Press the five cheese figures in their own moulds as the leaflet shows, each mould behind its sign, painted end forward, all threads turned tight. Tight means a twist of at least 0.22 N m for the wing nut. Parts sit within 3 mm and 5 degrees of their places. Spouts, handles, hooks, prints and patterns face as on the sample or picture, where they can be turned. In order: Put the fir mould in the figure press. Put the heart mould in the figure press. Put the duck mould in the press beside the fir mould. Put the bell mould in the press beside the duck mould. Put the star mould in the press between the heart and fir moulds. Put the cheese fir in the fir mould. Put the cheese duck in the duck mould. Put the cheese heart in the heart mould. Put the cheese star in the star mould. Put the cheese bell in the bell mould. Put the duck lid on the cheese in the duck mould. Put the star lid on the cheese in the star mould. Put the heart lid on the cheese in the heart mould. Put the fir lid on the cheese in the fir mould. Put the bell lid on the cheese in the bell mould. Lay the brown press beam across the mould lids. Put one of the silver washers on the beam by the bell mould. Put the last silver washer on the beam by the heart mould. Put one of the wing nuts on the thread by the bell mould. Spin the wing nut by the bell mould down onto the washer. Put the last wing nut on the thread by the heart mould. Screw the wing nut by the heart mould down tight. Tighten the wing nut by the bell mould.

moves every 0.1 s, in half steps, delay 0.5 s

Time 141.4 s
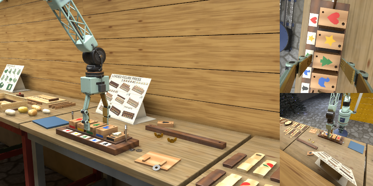C510 R447594583500600500567500575106e393421527

R559486531507520499500
R584492542509526500500
R598496550511530500500
R604500555513532499500
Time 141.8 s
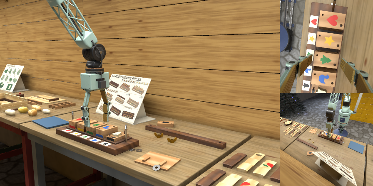C510 R448589584500600501567499574106e392419525

R605500554516534498500
R605500554516534498500
R607502554516534498500
R606502556516534498500
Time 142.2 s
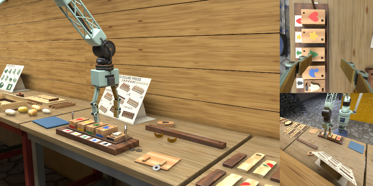C510 R462586591500600505578496562106e397422525

R606502556518532499500
R608502557518532499500
R608502557517534501500
R606504556519534502500
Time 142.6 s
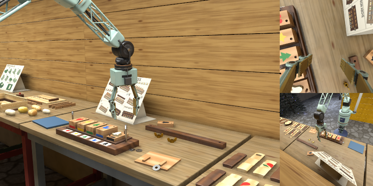C510 R485586603501599513591494540106e408435527

R605510554519532502500
R594518551517528501500
R584528546517526501500
R569536537515522500500
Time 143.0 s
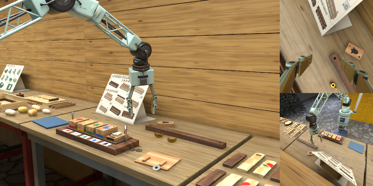C510 R508586615502598521599494516106e420451529

R553546528512516499500
R532546521510508498500
R517534512
R505518504503502497500
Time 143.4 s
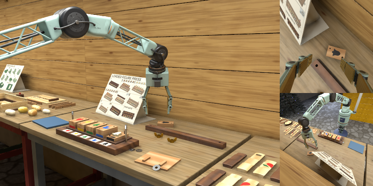C510 R529588625504596529600498493106e432475531

hold
hold
hold
R501500503
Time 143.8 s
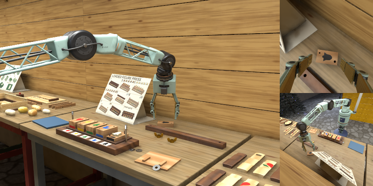C510 R538597630505594534599501483106e439497533

R500510504
R501520507
R503530512
R502536514
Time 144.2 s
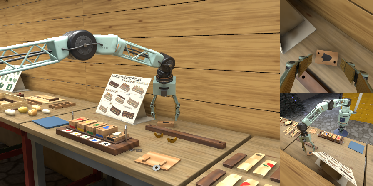C510 R538598630506593535598500482106e439497533

R503532512
R501520507
R503508503
hold
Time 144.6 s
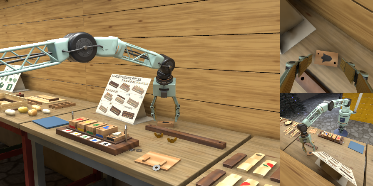C510 R539601631506594535598500482106e439499533

hold
hold
R500500500500500500477
hold
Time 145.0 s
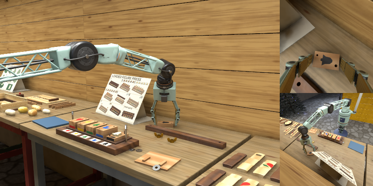C510 R539607634506594535598500482106e440508535

hold
hold
hold
hold
R500498500
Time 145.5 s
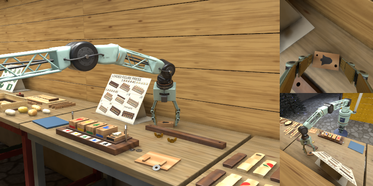C510 R539607634506593535598500482106e440508535

R498488499
R497472497
R492442488500496500500
R485420480500492500500
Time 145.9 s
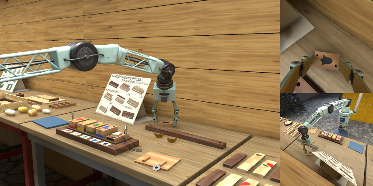C510 R539607634506593535598500482091e440508535

R470420465497488501500
R460434452495482502500
R450448440495476502500
R438462424493470501500
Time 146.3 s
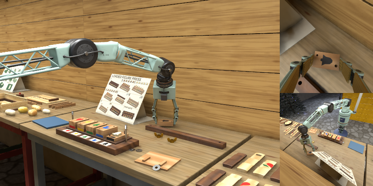C510 R539603633506593535598500483091e440505535

R429476414492466503500
R423488407493464506500
R420496405493462506500
R420500405493462506500
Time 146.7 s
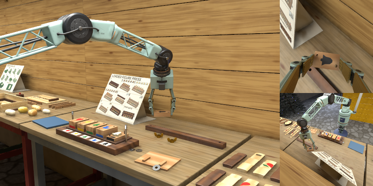C510 R532587625504593536600498493091e436481530

R422500404493462506500
R422498404495460506500
R422498406497460507500
R422500406497462507500
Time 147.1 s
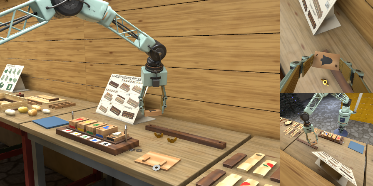C510 R516583606497594534598497518091e430456520

R424500409497464507500
R430504416499464508500
R441506426499468506500
R452512441499476506500
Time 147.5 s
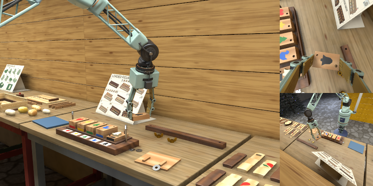C510 R499582585488595530589497545091e425440510

R464512458498482505500
R479514473498488504500
R490514487498492504500
hold
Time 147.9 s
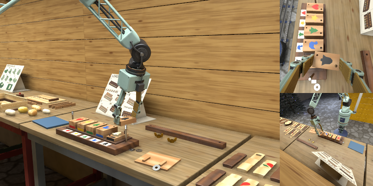C510 R483583566479594527575498566091e421429501

R500504500
hold
hold
hold
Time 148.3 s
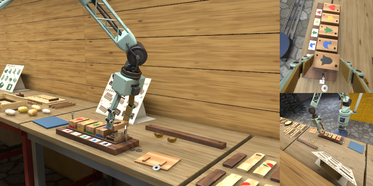C510 R476585558474593525567499574091e420426497

R502508501
R502516501
R502520501
R500516500
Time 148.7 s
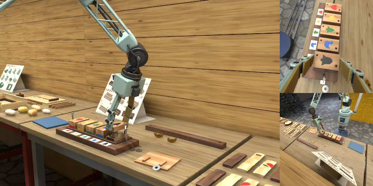C510 R476586558473593524566500575091e421427497

R500516500
R500518500
R500518500
R500516500
R501510498
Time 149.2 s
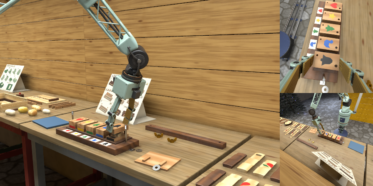C510 R476589558473593524566500575091e423429498

hold
hold
hold
R500500500500498500510
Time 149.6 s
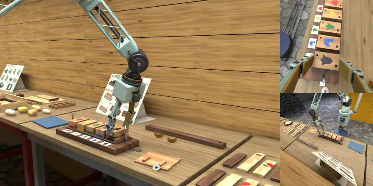C510 R476592558473593524566500575091e424431499

R500500500500498500509
hold
hold
hold
hold
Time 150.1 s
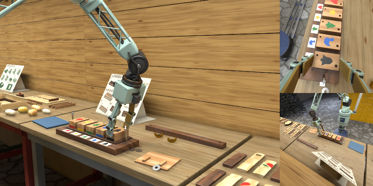C510 R476594558473593524567500575091e425432499

R501494498
R504482495
R508466493
R510456493
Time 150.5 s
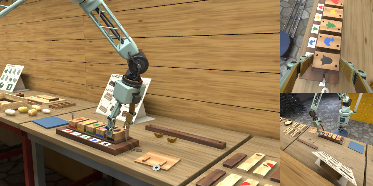C510 R476594558473593524566500575100e425432499

R518444499499500497500
R537430506496500494500
R565428512491500491500
R595446518486500487500
R613470522483502484500
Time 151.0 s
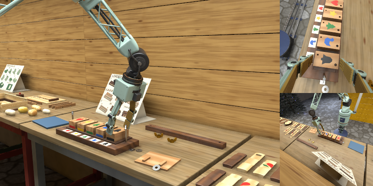C510 R477590557473593524566500575100e423430498

R621486523483502479500
R625498523484500477500
R625502523484500477500
R627504524485502476500
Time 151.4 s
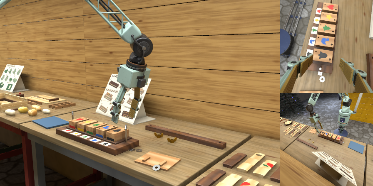C510 R485575557477595521566499575100e420425496

R626502526485502476500
R621504523485500476500
R614508520486500476500
R603510520488500477500
